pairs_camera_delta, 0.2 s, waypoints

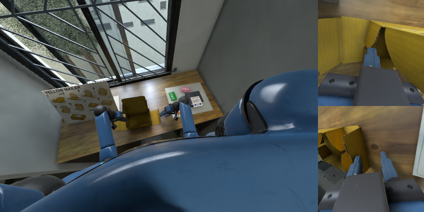R 37 74 888, -58 46 67, 79 13 60, 44. L -264 108 847, 38 34 86, 90 -33 -28, 0. Base. Camera 865, 0 -45 -89

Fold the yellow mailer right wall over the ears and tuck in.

R: position x=-26 y=+5 z=+2 rotation rx=-1.5 ry=-6.5 rz=+3.3 grip=+1 | L: position x=+2 y=+5 z=+8 rotation rx=-0.7 ry=-0.2 rz=+0.0 grip=+4 | base forward=+0 left=+0 turn_left=+0.0
